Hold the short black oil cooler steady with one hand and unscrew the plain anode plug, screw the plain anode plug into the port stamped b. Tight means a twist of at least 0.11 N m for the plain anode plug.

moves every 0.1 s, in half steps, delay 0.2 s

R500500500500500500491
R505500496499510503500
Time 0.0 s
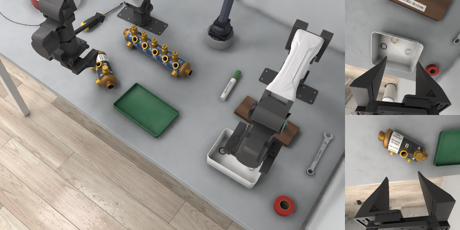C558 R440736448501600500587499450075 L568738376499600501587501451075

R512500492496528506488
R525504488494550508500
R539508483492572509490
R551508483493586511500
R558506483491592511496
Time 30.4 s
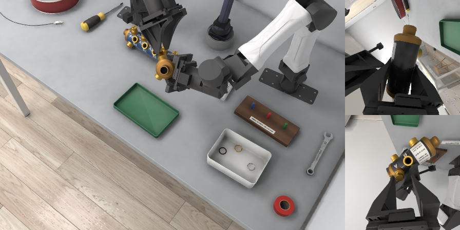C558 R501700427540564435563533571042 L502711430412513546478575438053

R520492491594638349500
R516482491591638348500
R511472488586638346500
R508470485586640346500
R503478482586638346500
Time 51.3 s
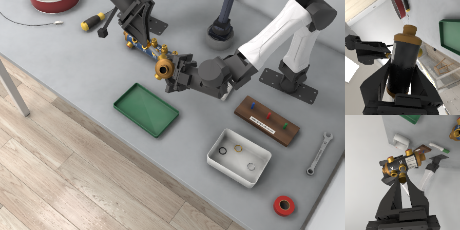C558 R491705437571542444529555578017 L502712431412513547478575438053

R501494497
R501494496
R505498488
R507502477494504502500
R516508465
R522514457496506501500
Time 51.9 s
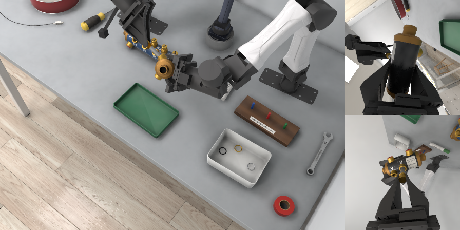C558 R492705437571542443530555578017 L502712431412513547478575438053

R527518455
R528522457497504499500
R526520464
R520520472497502499500
R517516480500500500500
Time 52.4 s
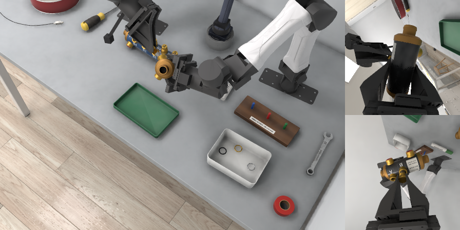C558 R497708433570543443530555578017 L502712431412513547478575438053

R510514486
R507514489
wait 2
R509510503536518474507
R513508513571536445500
R516504518604554420500
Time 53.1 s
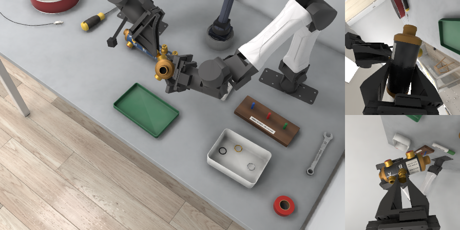C558 R498709431570542443530555578017 L502712430412513546478574437053

R519498519630566401500
R521492518643572390500
R524486515649576384500
R523482512651578381500
R521478508651578381500
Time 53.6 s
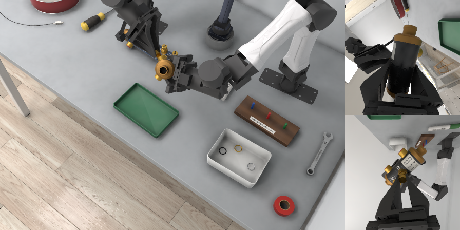C558 R498710432570543443562501578017 L502712430412513546478575437053

R517478501649578382500
R513480496646578381500
R510482491644578381500
R506480485642578382500
R503476484641578383500
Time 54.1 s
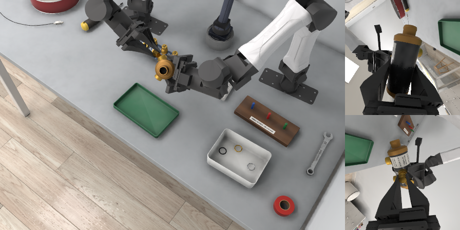C558 R499709432572543445561423519017 L502712430412513546478575437053

R501470483636578382500
R498470482635580384500
R494474481632578388500
R495478485620572398500
R499484490606564411500
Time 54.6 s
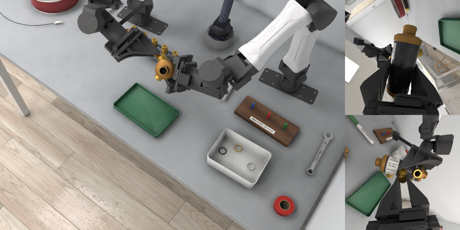C558 R499709431573541446502419442017 L502712430412513545478574437053

R503492495579548434500
R504498501553532457500
R505498503
R505500503515512489525
hold
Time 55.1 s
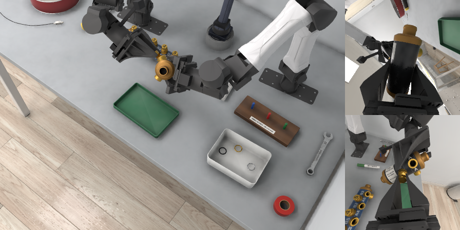C558 R499709431573540445457464417017 L502712430412513545478574437053

R503500503504504499500
hold
R501500502494498506500
R501502504465480528500
R499506509429460555500
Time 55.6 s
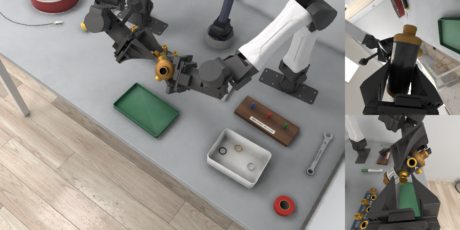C558 R500709431573540445453471417042 L502712430412513545478574437053

R497512509396440580500
R491516505373426600500
R491520505358418612500
R490522503350414620500
R487524500347410624500
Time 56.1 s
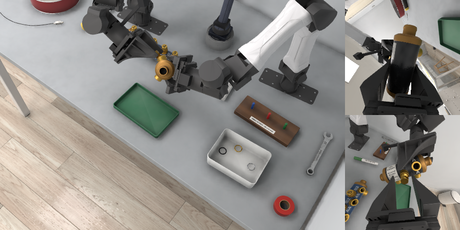C558 R500709431573540445482433428042 L502712430412513545478574437053

R485522494346410626500
R486510490344412627500
R486500490344412627500
R485500492344412627500
R485496494342412627500
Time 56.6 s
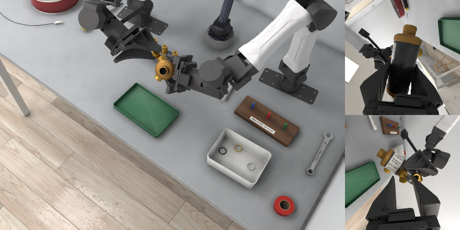C558 R499710431572541445551414503042 L502712430412513546478574437053

R486484490337412627500
R486476482335412627500
R489480480337412627500
R491486480340414628500
R496486482340412628500
